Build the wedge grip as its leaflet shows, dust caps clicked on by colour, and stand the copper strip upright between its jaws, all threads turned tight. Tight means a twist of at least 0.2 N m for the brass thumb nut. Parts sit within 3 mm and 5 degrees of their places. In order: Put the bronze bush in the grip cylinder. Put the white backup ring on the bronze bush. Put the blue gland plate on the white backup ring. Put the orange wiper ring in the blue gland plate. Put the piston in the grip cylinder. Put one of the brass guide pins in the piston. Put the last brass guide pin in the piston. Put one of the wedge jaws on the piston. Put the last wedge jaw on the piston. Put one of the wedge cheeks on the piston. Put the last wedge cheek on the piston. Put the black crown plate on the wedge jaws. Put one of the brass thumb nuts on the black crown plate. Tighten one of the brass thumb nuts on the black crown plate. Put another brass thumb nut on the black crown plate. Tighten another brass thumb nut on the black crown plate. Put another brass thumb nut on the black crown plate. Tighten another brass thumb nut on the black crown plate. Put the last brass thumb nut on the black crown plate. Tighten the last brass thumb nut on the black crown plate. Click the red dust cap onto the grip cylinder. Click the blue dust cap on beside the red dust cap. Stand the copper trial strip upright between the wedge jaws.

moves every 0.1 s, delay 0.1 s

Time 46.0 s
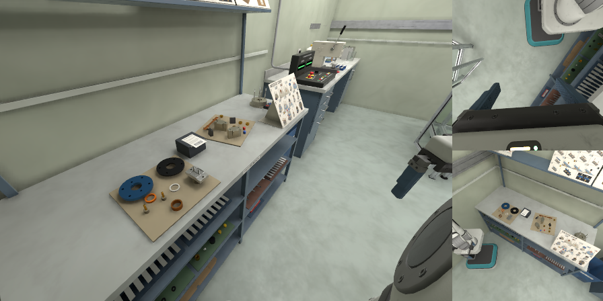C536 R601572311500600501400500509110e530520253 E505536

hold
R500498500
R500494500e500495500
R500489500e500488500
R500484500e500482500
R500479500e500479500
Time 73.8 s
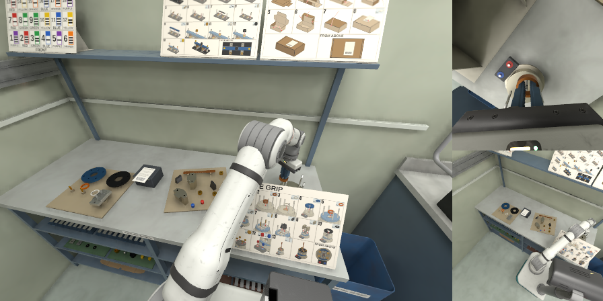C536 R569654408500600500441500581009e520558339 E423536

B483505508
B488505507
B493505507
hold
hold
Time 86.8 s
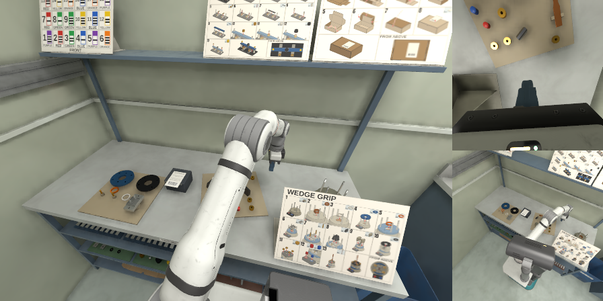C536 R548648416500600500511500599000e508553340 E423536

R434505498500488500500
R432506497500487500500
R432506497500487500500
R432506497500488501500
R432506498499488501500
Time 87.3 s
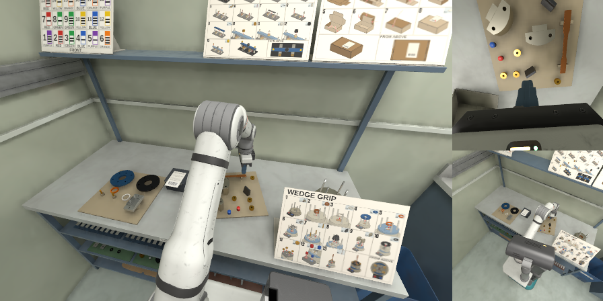C536 R513651414500600501488499599000e491544338 E423536

R433507498499488500500
R433506498500487500500
R432506497500487501500
R432506497500487501500
R433507498500488501500
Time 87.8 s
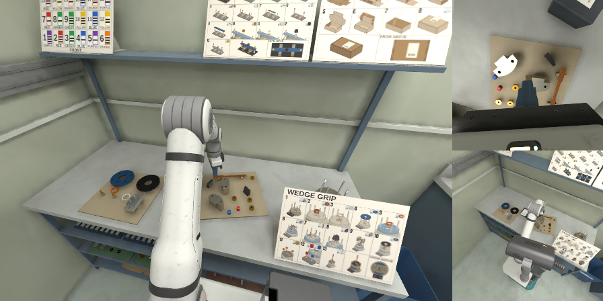C536 R481654413500600500468500595000e478542338 E423536

R433507498500488500500
R433506498500488500500
R432506498500487501500
R432507498500487501500
R433507498500488501500
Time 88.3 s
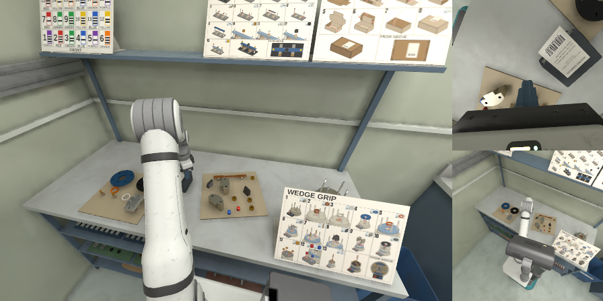C536 R442658412500600500445500584000e458545339 E423536

R433506498500488500500
R433507498500487500500
R432507498500487501500
R433507498500488501500
R433507498500488501500
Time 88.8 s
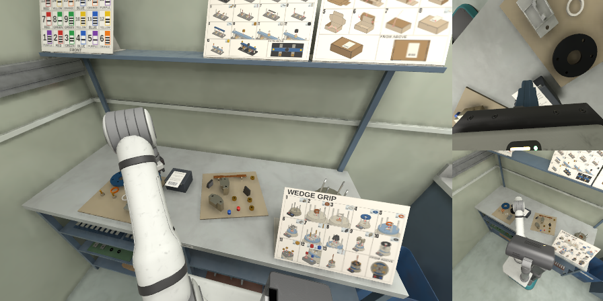C536 R410661411500600500430500571000e444551341 E423536

R433507498500487500500
R433507497500487500500
R434508497500487501500
R442515498500488501500
R452524499500490501500
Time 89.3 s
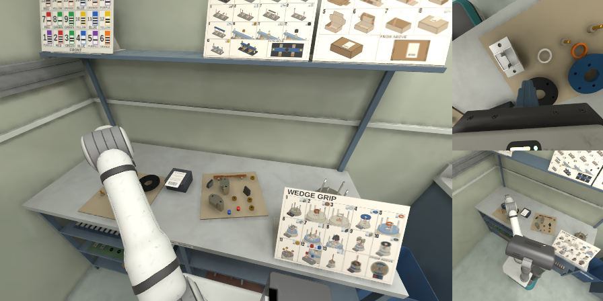C536 R372666409501600500414501551000e422567343 E423536

R467535499500494501500
R481541499
R493536500
R498525501
R500512500
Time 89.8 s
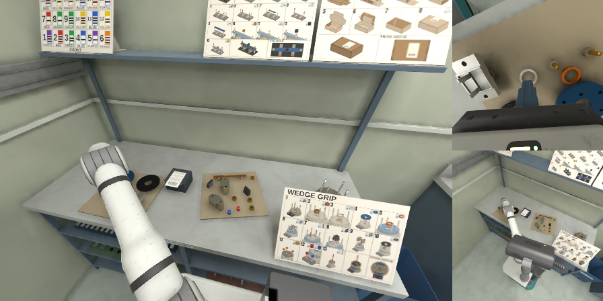C536 R363683409500600500411500546000e415581345 E423536

R501504500
hold
hold
R500507500
R499514500
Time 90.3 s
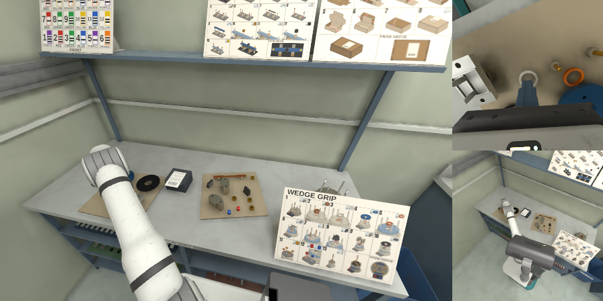C536 R362686409500600500411500546000e414583346 E423536

R499517500
R499514500
R500508500
hold
hold
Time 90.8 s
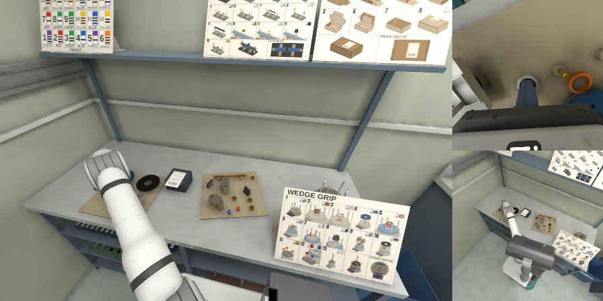C536 R362692409500600500411500546000e413587347 E423536

hold
R500500500500500500510
hold
hold
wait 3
R500495500500500500506
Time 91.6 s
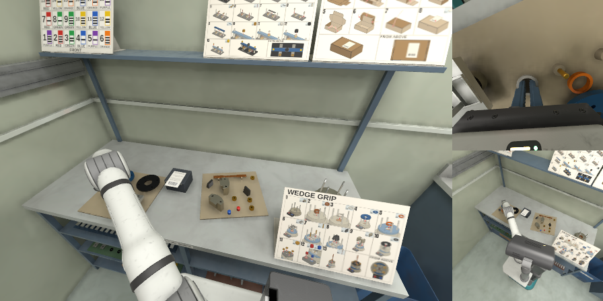C536 R362692409500600500411500546008e413587347 E423536

R500487500
R500472500
R500455501
R502442501
R506437500
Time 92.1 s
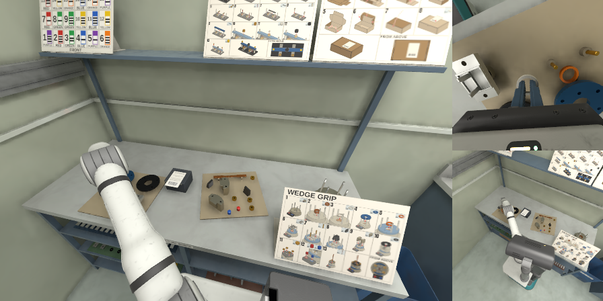C536 R362674409500600500411500546009e416577344 E423536

R516442500
R532454501
R538470502
R531485502
R518495501
